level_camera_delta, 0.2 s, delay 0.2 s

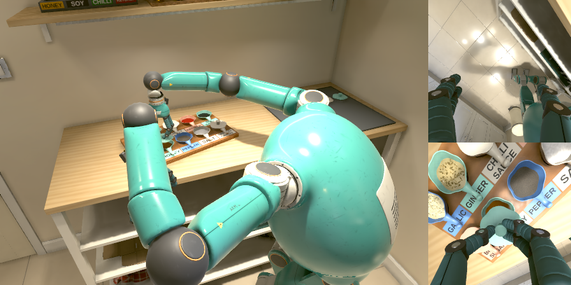R -240 623 1010, 0 100 2, 97 0 -25, 10, tips 0 -15 144, 12 12 146, -12 11 146. L -169 522 527, -1 100 0, 49 0 87, 126, tips 0 75 145, 12 -74 147, -12 -74 147. Base. Camera 1578, -2 56 83, 100 4 0

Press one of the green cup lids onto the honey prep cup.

R500523512514498503490t500513494i500490496m500491496 L500500500
